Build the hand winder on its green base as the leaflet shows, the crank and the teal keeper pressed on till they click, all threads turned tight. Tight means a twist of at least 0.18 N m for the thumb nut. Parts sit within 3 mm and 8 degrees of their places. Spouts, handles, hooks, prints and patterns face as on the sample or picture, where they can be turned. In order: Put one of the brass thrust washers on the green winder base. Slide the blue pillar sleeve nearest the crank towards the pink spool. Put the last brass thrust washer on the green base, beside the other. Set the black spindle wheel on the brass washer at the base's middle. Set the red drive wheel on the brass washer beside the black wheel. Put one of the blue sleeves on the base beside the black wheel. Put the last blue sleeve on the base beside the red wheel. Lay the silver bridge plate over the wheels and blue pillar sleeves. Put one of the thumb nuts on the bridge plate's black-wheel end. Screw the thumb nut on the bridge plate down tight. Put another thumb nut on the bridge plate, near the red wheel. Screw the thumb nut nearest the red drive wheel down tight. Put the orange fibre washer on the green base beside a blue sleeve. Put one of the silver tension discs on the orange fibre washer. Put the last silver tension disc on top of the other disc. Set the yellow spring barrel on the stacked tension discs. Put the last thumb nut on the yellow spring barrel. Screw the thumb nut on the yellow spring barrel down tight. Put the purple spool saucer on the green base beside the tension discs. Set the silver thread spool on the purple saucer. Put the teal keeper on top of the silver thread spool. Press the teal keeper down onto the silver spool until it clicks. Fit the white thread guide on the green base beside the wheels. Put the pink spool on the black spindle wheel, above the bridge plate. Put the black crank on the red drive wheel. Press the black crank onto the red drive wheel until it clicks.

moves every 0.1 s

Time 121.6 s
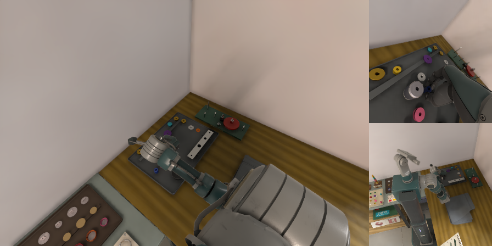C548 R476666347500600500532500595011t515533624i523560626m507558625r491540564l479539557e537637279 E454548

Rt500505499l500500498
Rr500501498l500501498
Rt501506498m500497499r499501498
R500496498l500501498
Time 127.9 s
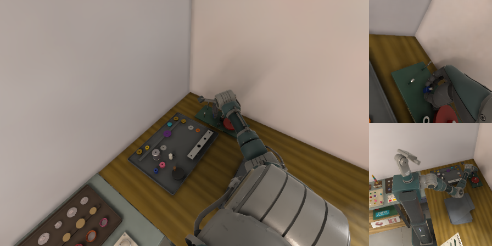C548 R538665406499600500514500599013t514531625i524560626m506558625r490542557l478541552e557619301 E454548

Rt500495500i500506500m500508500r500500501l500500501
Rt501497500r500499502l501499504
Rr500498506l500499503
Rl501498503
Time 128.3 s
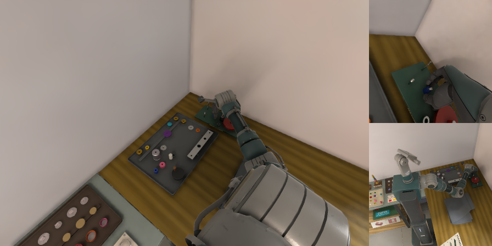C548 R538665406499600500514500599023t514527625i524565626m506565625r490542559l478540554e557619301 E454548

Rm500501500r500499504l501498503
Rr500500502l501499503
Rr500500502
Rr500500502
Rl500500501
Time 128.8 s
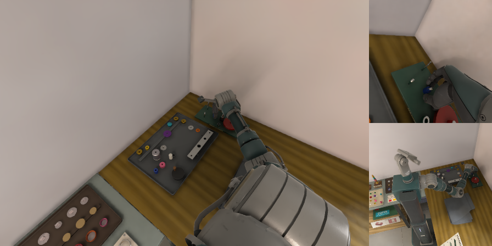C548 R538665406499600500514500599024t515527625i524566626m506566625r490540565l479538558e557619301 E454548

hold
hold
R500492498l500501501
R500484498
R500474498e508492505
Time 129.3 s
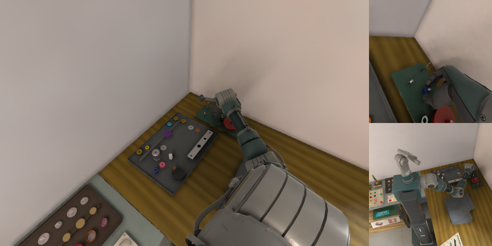C548 R538662406499600500514500599025t515527625i524566626m506566625r490540566l479539559e558619301 E454548

R498466497500499501500t500499500i500502500m500502500
R492459490500497501500t500498500i500503500
R484458481500495500500m500502500
R474471469500492499500
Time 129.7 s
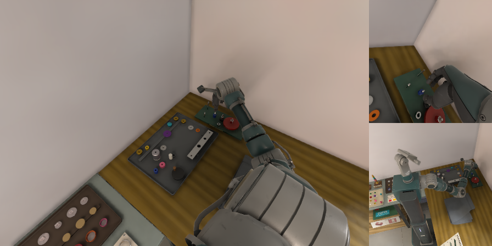C548 R535646402499600500510500599028t515525625i524568626m506568625r490540566l479539560e562616301 E454548

R467486462500489499500
R464497458499488500500
R463500458499488500500
R463501458500488500500
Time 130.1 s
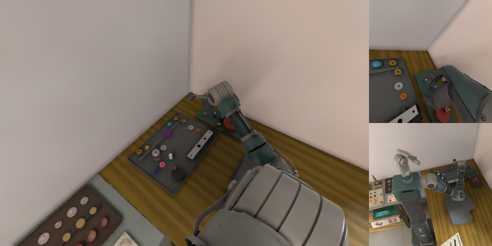C548 R520643386499600500494500600029t515525625i524569626m506569625r490540566l479539560e564620294 E454548

R463500458500488500500
R463500458499489500500
R463500458499489500500
R464501458500488500500e501504490
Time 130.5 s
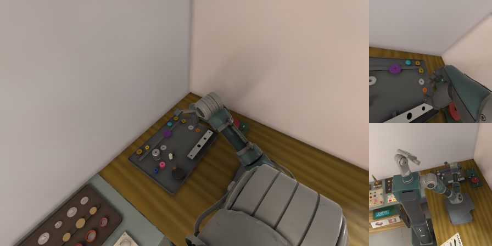C548 R507643371500600500480500598029t515525625i524569626m506569625r490540566l479539560e563623288 E454548

R464500458500488500500
R464500458499488500500
R464500458499488500500
R464500458500488500500
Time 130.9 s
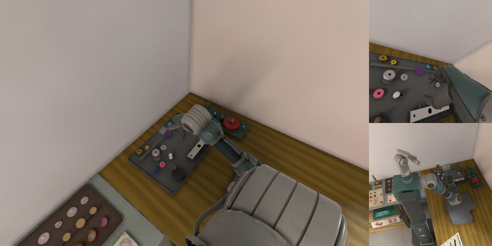C548 R490643352500600500461500592029t515525625i524569626m506569625r490540566l479539560e562625285 E454548

R464501459500489500500
R465502460500489500500
R467504462500490500500
R472506468500491500500
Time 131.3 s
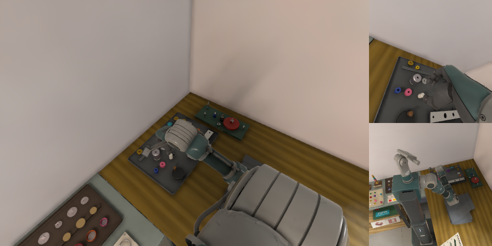C548 R475644336500600501447500585029t515525625i524569626m506569625r490540566l479539560e557629284 E454548

R477508474499492500500
R483509480499494500500
R487511484500496500500
R491513488500497500500
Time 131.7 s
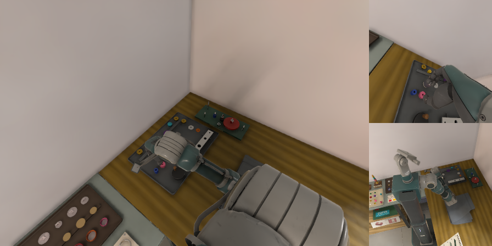C548 R468647328500600500440500580029t515525625i524569626m506569625r490540566l479539560e554631282 E454548

R494515492
R497519496
R499524498
R500523498
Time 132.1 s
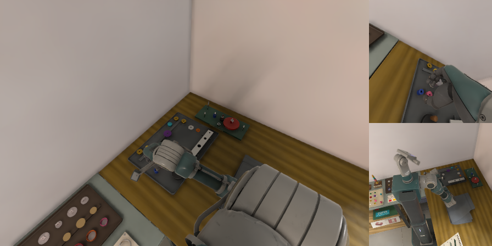C548 R466656325501600500439500579029t515525625i524569626m506569625r490540566l479539560e554632278 E454548

R500519499
R500510499
hold
hold
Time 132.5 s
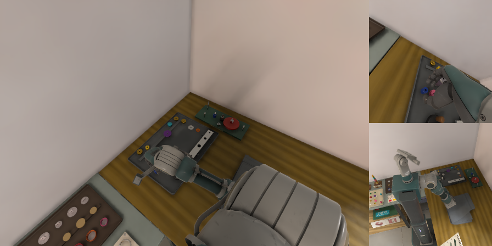C548 R466661325500600500439500579029t515525625i524569626m506569625r490540566l479539560e555632276 E454548

hold
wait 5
R499507500
R499514501
R500514500500500501500
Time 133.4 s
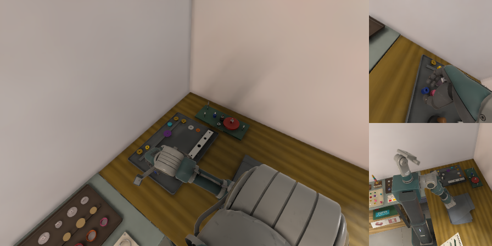C548 R465663326500600500439500579029t515525625i524569626m506569625r490540566l479539560e555632275 E454548

R500510499
hold
hold
hold
Rt500507500i500494500m500495500
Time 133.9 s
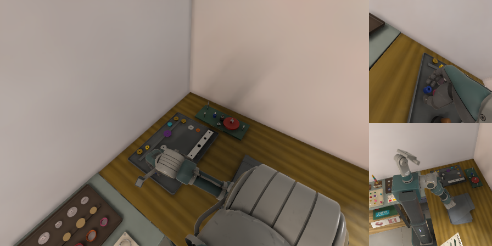C548 R465666326499600500439500579029t515525625i524569626m506569625r490540566l479539560e556632274 E454548

R500500499
Rt500507500i500494500m500495500
Rt500506500i500494500m500495500
Rt500506500i500494500m500495500
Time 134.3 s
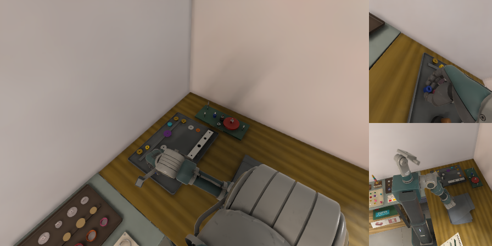C548 R465666326499600500439500579017t515532625i524563626m506564625r490540566l479539560e556632274 E454548

Rt500506500i500494500m500495500
Rt500501499i500499499m500494499
Rt501505498i499496498m500499499
Rt501510497i499495498m500498498r500500499l500500499
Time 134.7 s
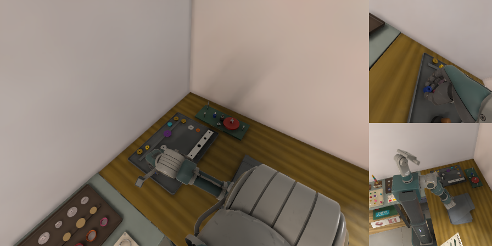C548 R466666326499600500439500579011t514533625i524559626m506559626r490540566l479539560e556632274 E454548

Rm500499499r500500497l500500497
Rm500497499
Rt502508498r500500497
Rr500500497l501501498
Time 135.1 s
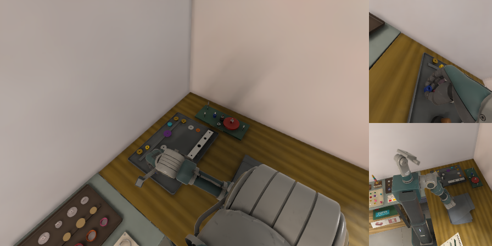C548 R466666326499600500439500579010t514535625i524560626m507560625r491540563l479539557e556632274 E454548

hold
Rr499501498l500501498
R500496499
R500490499
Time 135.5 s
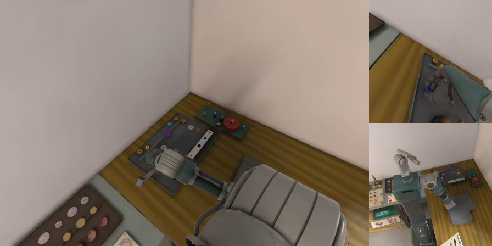C548 R466666326499600500439500579010t515535625i524560626m507560625r490541560l479540555e556632274 E454548

R500480499r500501498l500500498
R500469499
R503460500
R510454503500502499500
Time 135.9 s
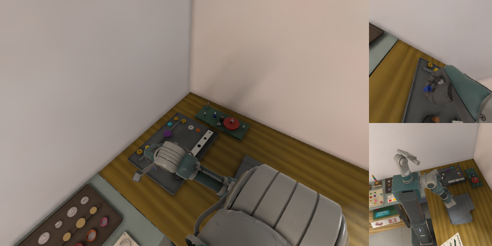C548 R466654326499600500439500579010t515535625i524560626m507560625r490542558l478541553e555632278 E454548

R522459510500507499500
R535473517500511500500i499494498
R544487522500513500500t501509497i499493498m499496498r500501499
R548495524500514500500t501510497l500501499
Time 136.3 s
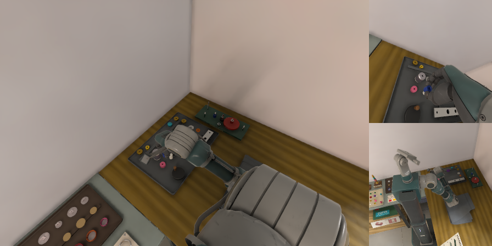C548 R479642333500600500450500587009t515535625i525559626m506560625r490542558l478540553e560629280 E454548

R548498525500515500500
R548500525500515500500t502510497r500501499l500501499
R548500525501514500500r500501499
R548500524501514499500e517491489
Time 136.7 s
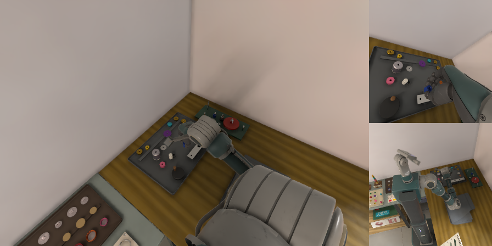C548 R500642344499600500469500595009t514535625i525559626m506559625r490543557l478542552e569625274 E454548

R548499525500515499500i498493498r500500499e514492492
R548499525500515500500e510494493
R548499525500515500500e508496494
R548500525500515499500e506497497
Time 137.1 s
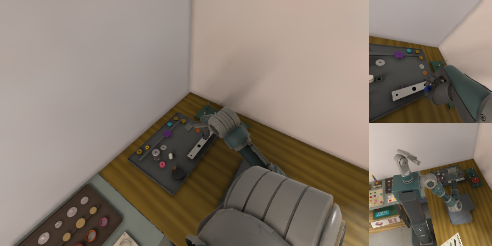C548 R518642353499600500488500599009t514535625i525559626m506559625r490543556l478542552e573623271 E454548

R548499526501515499500e505496500
R548499525501515499500
R548499525501515500500
R548499525500514500500
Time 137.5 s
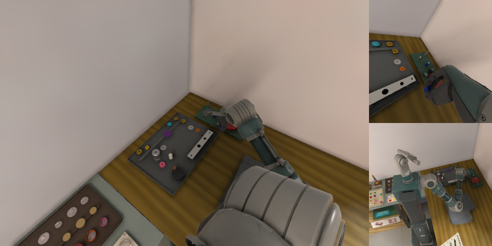C548 R541642365499600500512500599009t514535625i524559626m506559625r490543556l478542552e575621272 E454548

R547500525500514500500
R544501524500514499500
R539502521501512499500
R533503517501510499500
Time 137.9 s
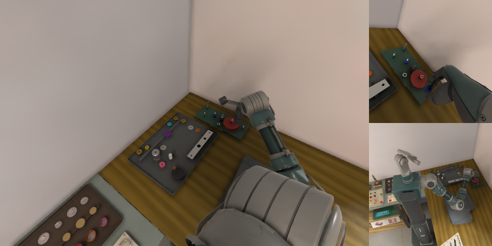C548 R560643375499600500531500595009t514535625i524559626m506559625r490543556l478542552e575620276 E454548

R526504512500508500500e502496508
R520505510500507500500e502496507
R514508507501505500500
R508513505501503499500
